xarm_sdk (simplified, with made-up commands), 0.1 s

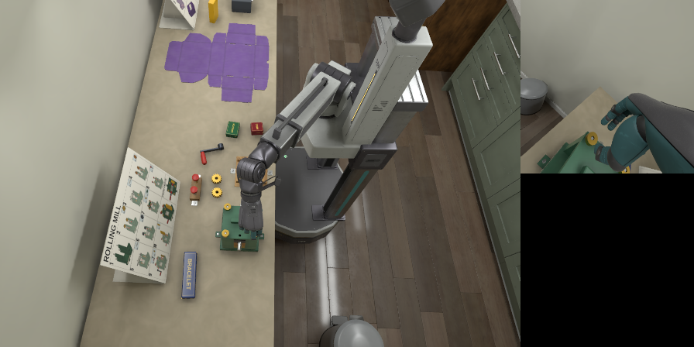R 354 565 230, 0 0 -100, -5 100 0, 32, tips 14 24 122, 24 71 123, 6 71 123, -9 31 77, -18 32 68. Base. Camera 420 961 1370, -7 -47 -88, -100 3 6
arm.set_servo_cartesian([354.3, 564.9, 229.9, 179.9, 0.2, -177.3])
arm.set_gripper_position(290)
arm.move_thumb(14.1, 24.4, 122.2)
arm.move_index(23.7, 71.1, 123.1)
arm.move_middle(5.9, 71.1, 123.1)
arm.move_ring(-9.0, 30.9, 76.8)
arm.move_little(-18.4, 31.9, 68.4)
base.move(0.0, 0.0, 0.0)

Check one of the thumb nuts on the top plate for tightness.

arm.set_servo_cartesian([354.5, 562.8, 233.2, 179.8, -0.3, -174.3])
arm.set_gripper_position(289)
arm.move_thumb(14.3, 24.5, 122.4)
arm.move_index(24.2, 71.2, 123.0)
arm.move_middle(5.9, 70.9, 123.1)
arm.move_ring(-9.2, 30.9, 76.9)
arm.move_little(-18.2, 32.5, 69.6)
base.move(0.0, 0.1, 0.0)
